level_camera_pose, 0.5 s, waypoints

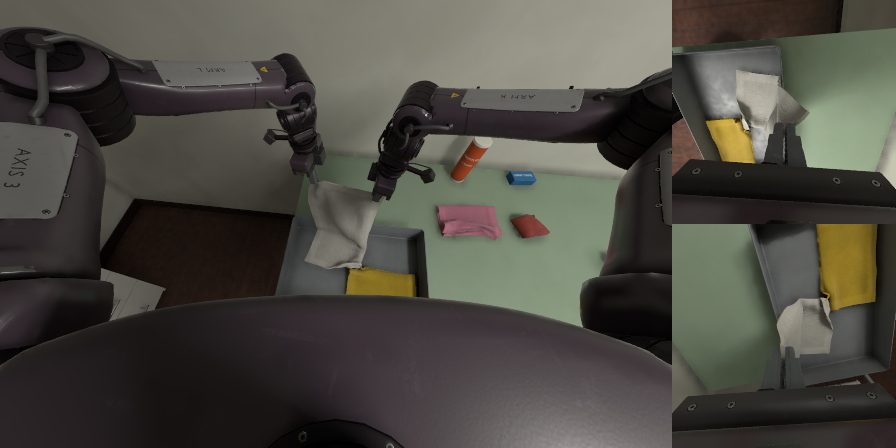R 119 537 372, -9 99 4, -28 1 -96, 3. L -65 523 426, 10 99 -3, 28 0 96, 2. Base. Head 0 62. Camera 842, 0 89 46, 100 0 0
R530634343491599504472501404003 L484631357510599497528500596002 B500500500 E500500

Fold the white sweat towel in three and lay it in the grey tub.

R530636341490599503472500404000 L484632355510599497528500596000
